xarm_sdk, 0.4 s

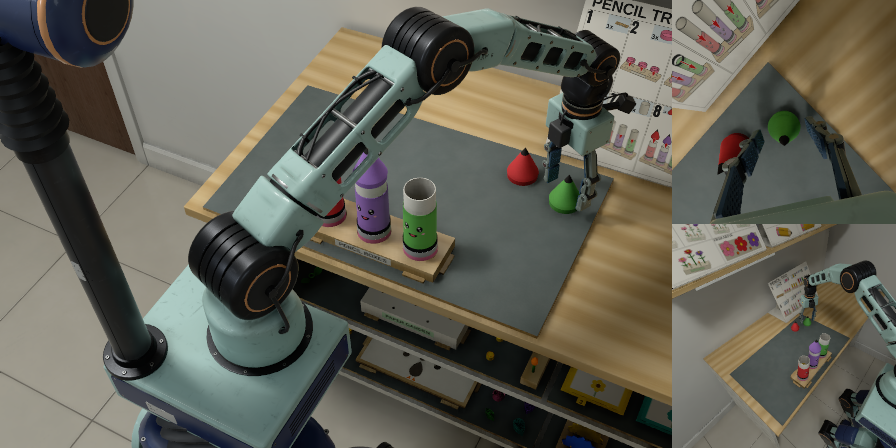R 610 -253 51, 0 0 -100, -50 -87 0, 73. Base. Camera -486 -511 1189, 55 38 -74, 50 -86 -8
arm.set_servo_cartesian([609.8, -253.2, 51.3, 179.9, 0.3, -29.7])
arm.set_gripper_position(452)
base.move(0.0, 0.0, 0.0)

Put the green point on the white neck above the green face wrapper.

arm.set_servo_cartesian([609.9, -253.1, 30.7, 180.0, 0.1, -29.7])
